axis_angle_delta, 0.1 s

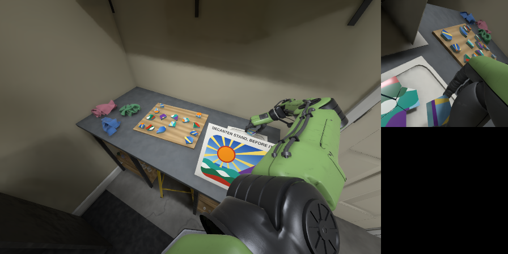R 282 -681 97, 12 -3 -99, 71 70 6, 31, tips 15 16 125, 15 78 125, 7 45 63, -10 42 56. Base. Head -40 45. Camera 125 -72 663, 54 -44 -72, -64 -77 0

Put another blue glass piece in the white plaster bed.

position: -0.1 0.2 -1.3; rotation: -0.64 0.51 -0.58 2.0; gripper: 1.5; thumb: 0.1 1.3 -0.1; index: 0.1 -1.2 -0.1; middle: 0.0 0.0 0.0; ring: 0.0 -0.1 0.0
base: 0.0 0.0 0.0
head: 0.2 0.0
